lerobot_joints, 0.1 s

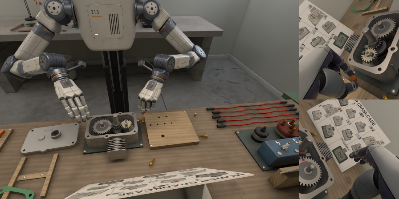R joints 28 43 -40 127 28 -61 22, 517 -116 169, 34 8 -94, 76 56 32, 96, tips 15 -12 123, 21 106 124, 4 106 125, -13 107 122, -28 104 102. L joints 27 48 -39 122 47 -61 14, 488 137 125, 10 -10 -99, -77 63 -14, 3, tips 15 -32 125, 16 -57 126, 6 -44 68, -10 -42 60, -22 -41 55. Torso joints 784. Base. Camera 991 64 604, -76 14 -63, 16 99 3
{"right_j1.pos": 27.6, "right_j2.pos": 43.2, "right_j3.pos": -39.7, "right_j4.pos": 126.9, "right_j5.pos": 28.2, "right_j6.pos": -61.3, "right_j7.pos": 21.6, "right_grip.pos": 100, "right_thumb_x.pos": 15.0, "right_thumb_y.pos": -12.1, "right_thumb_z.pos": 123.1, "right_index_x.pos": 21.1, "right_index_y.pos": 105.7, "right_index_z.pos": 124.2, "right_middle_x.pos": 4.0, "right_middle_y.pos": 106.4, "right_middle_z.pos": 125.3, "right_ring_x.pos": -12.5, "right_ring_y.pos": 106.7, "right_ring_z.pos": 121.6, "right_little_x.pos": -28.1, "right_little_y.pos": 104.4, "right_little_z.pos": 102.2, "left_j1.pos": 27.0, "left_j2.pos": 47.8, "left_j3.pos": -39.4, "left_j4.pos": 122.5, "left_j5.pos": 46.6, "left_j6.pos": -61.0, "left_j7.pos": 14.0, "left_grip.pos": 3, "left_thumb_x.pos": 14.9, "left_thumb_y.pos": -32.3, "left_thumb_z.pos": 124.9, "left_index_x.pos": 15.9, "left_index_y.pos": -57.1, "left_index_z.pos": 125.8, "left_middle_x.pos": 6.5, "left_middle_y.pos": -43.8, "left_middle_z.pos": 67.7, "left_ring_x.pos": -10.3, "left_ring_y.pos": -41.5, "left_ring_z.pos": 60.3, "left_little_x.pos": -21.5, "left_little_y.pos": -40.6, "left_little_z.pos": 54.6, "t1.pos": 783.8, "forward.pos": 0.0, "left.pos": 0.0, "turn_left.pos": 0.0}

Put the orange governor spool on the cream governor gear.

{"right_j1.pos": 27.6, "right_j2.pos": 43.2, "right_j3.pos": -39.7, "right_j4.pos": 126.9, "right_j5.pos": 28.3, "right_j6.pos": -61.2, "right_j7.pos": 21.6, "right_grip.pos": 100, "right_thumb_x.pos": 14.9, "right_thumb_y.pos": -12.0, "right_thumb_z.pos": 123.1, "right_index_x.pos": 21.1, "right_index_y.pos": 105.6, "right_index_z.pos": 124.3, "right_middle_x.pos": 3.9, "right_middle_y.pos": 106.3, "right_middle_z.pos": 125.3, "right_ring_x.pos": -12.6, "right_ring_y.pos": 106.7, "right_ring_z.pos": 121.6, "right_little_x.pos": -28.1, "right_little_y.pos": 104.4, "right_little_z.pos": 102.2, "left_j1.pos": 33.6, "left_j2.pos": 44.1, "left_j3.pos": -41.9, "left_j4.pos": 116.8, "left_j5.pos": 56.2, "left_j6.pos": -65.2, "left_j7.pos": 8.1, "left_grip.pos": 0, "left_thumb_x.pos": 15.6, "left_thumb_y.pos": -37.7, "left_thumb_z.pos": 123.5, "left_index_x.pos": 16.9, "left_index_y.pos": -51.6, "left_index_z.pos": 124.6, "left_middle_x.pos": 6.4, "left_middle_y.pos": -43.8, "left_middle_z.pos": 67.0, "left_ring_x.pos": -10.4, "left_ring_y.pos": -41.6, "left_ring_z.pos": 60.4, "left_little_x.pos": -21.2, "left_little_y.pos": -40.6, "left_little_z.pos": 54.6, "t1.pos": 783.7, "forward.pos": 0.0, "left.pos": -0.1, "turn_left.pos": 0.0}
